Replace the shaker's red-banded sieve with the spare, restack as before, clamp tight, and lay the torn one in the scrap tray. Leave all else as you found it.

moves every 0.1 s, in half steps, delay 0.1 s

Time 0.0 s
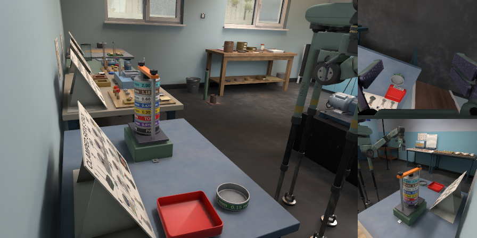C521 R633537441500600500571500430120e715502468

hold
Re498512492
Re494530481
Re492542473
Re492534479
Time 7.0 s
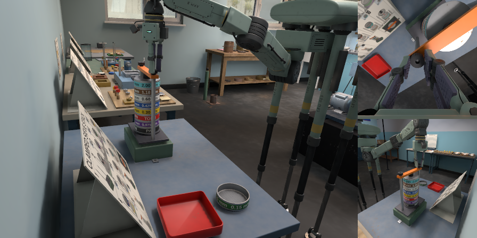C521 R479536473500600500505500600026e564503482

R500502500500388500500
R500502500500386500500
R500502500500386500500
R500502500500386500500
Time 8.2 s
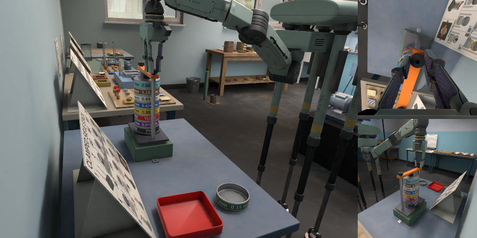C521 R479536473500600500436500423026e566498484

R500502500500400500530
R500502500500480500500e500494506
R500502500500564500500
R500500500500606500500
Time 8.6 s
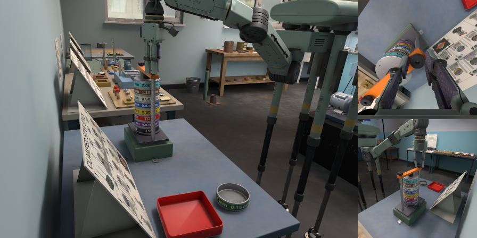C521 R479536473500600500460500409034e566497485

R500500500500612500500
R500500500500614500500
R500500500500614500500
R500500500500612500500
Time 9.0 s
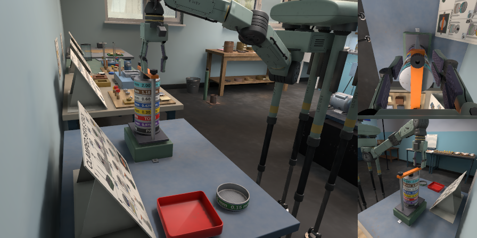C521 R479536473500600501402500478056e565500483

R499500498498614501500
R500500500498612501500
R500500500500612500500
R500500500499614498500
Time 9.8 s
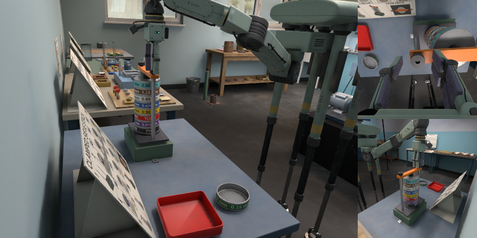C521 R479536473500600500489500599056e564504482

R500500500500612500500
R500500500500614500500
R500500500500614500468
R500500500500612500500
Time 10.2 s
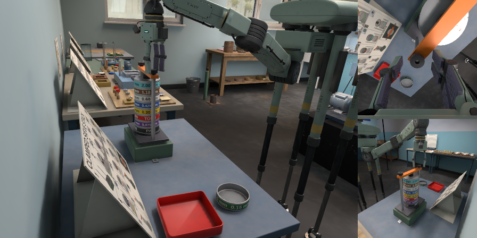C521 R479536473500600500558500582056e564505481

R500502500500604500500
R500502500500566500500
R500500500
hold
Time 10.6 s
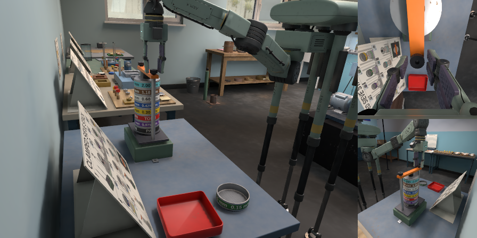C521 R479536473500600500594500534033e563506481

hold
R502500499500500500497
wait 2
R502500499500452500500
R502500499500406500500
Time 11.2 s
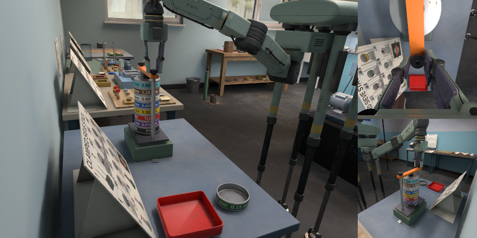C521 R479536473500600500594500533026e563506481

R502500499500388500500
R500500500500384500500
R501500502500384500500
R501500502500388500500e504486505
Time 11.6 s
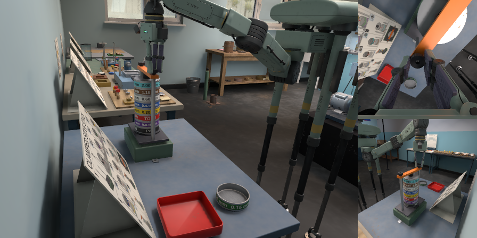C521 R479536473500600500546500589026e564505481

R500500500500388500500
R500500500500386500500
R500500500500386500500
R500500500500388500500
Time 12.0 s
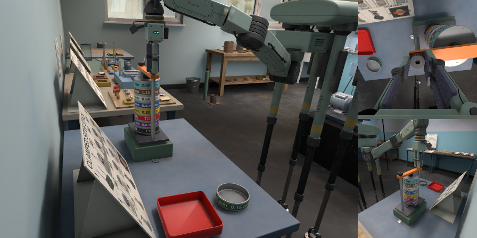C521 R479536472500600500455500589026e565502482

R500500500500386500500
R500500500500386500500
R500500500500386500500
R500500500500386500500
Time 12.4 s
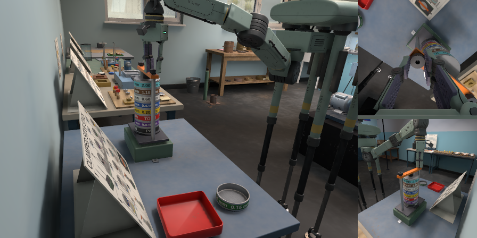C521 R479536473500600500407500537026e565501483

R500500500500386500500
R500500500500386500500
R500500500500388500500
R500500500500388500500
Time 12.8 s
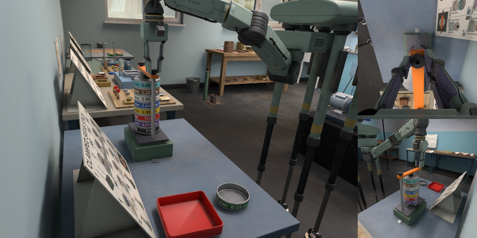C521 R479536473500600500411500455026e565500484

R500500500500388500500
R500500500500402500530
R500500500500478500500
R500500500500564500500
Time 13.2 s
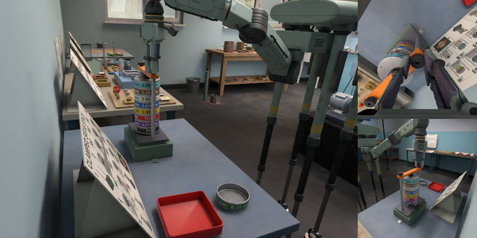C521 R479536473500600500469500405028e566498485

R500502500500604500500
R500502500500612500500
R500500500500614500500
R500498500500614500500
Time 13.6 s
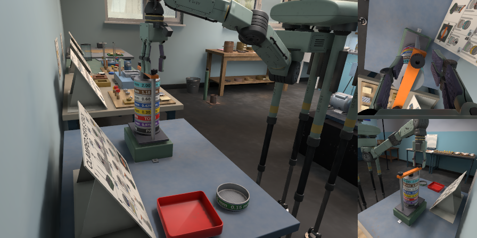C521 R479536473500600500414500448056e565500483

R499500498500614500500
R499500498500614500500
R500500500500612500500
R500500500498612501500
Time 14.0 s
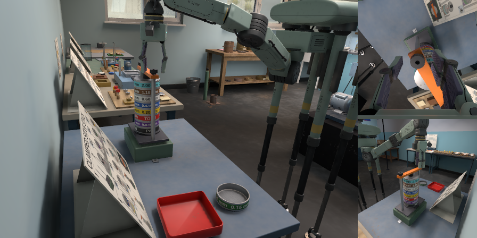C521 R479536473500600501402500520056e565502483

R500502500498614501500
R500500500500612500500e501500498
R500500500500614500500
R500500500500612500500
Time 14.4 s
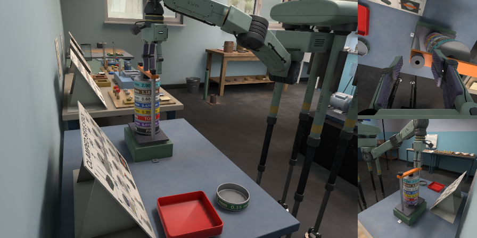C521 R479536472500600500457500590056e564503482

R500502500500614500500
R501500502500614500500
R500500500500612500500
R500500500500614500500
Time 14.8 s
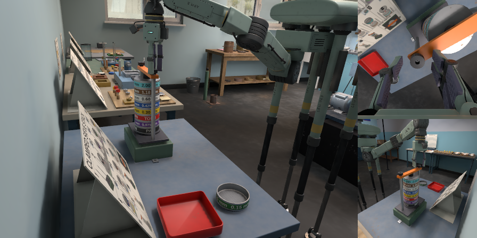C521 R479536473500600500539500592056e564505481

R500500500500614500500
R500500500500614500500
R500500500500612500500
R498500501500612500500
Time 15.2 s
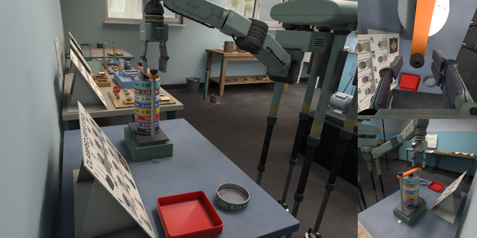C521 R479536472500600500595500533056e564506480

R498500501500614500500
R500500500500612500500
R502500499500612500500
R502500499498612501468
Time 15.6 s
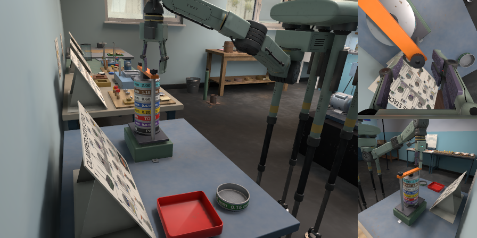C521 R479536473500600500592500461056e563507480

R500500500500614500500
R498500501500606500500
R498500501500566500500
R500500500
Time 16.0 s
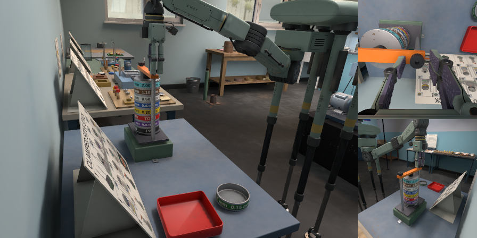C521 R479536473500600500534500406041e563508480

hold
R502500499500500500497
hold
hold
R500500500500452500500
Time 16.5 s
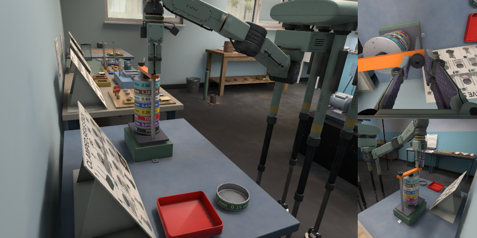C521 R479536473500600500524500403026e563508480

R500500500500406500500
R502500499500390500500
R502500499500388500500
R502500499500388500500
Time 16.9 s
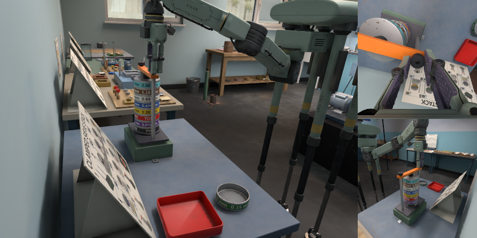C521 R479536473499600500577500436026e563507480

R502500499502384499500
R502500499502384499500
R500500500500386500500
R500500500499388498500
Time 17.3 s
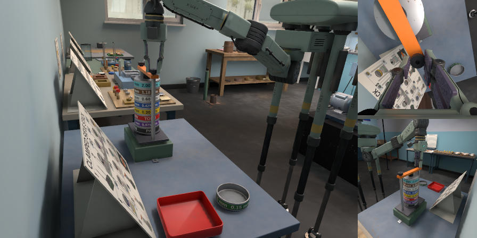C521 R479536473500600500599500515026e563506480

R500500500500388500500
R500500500500388500500
R500500500500388500500
R500500500500386500500
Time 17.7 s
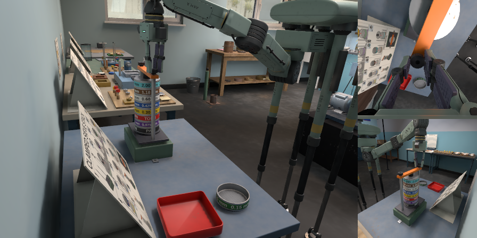C521 R479536473500600500564500577026e564505481

R500502500500388500500
R500502500500386500500e506486507
R500502500500384500500
R500502500500388500500
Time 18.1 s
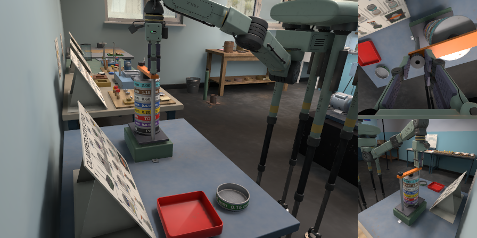C521 R479536473500600500475500597026e564503482

R500502500500388500500
R500502500500386500500
R500502500500388500500
R500502500500388500500
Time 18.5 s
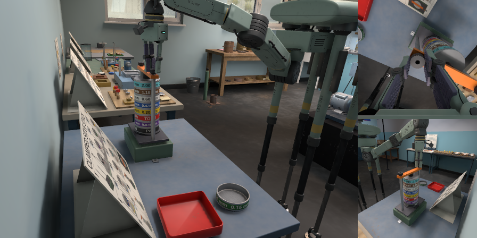C521 R479536473500600500416500555026e565501483

R500502500500388500500
R500502500500386500500
R500502500500386500500
R500502500500388500500
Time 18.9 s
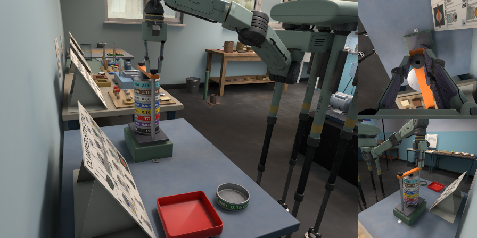C521 R479536473500600500403500474026e565500483

R500502500500388500500
R500502500500386500500
R500502500500400500530
R500502500499480498500
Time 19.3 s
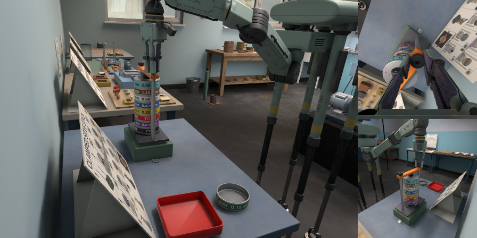C521 R479536473499600500462500407026e566497485

R500502500499564498500
R500500500500606500500
R500500500500612500500
R500500500500614500500
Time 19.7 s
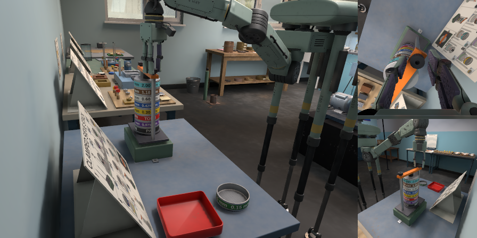C521 R479536473500600500434500425046e566498484

R500500500500612500500
R499500498500612500500
R500500500500614500500
R500500500500612500500
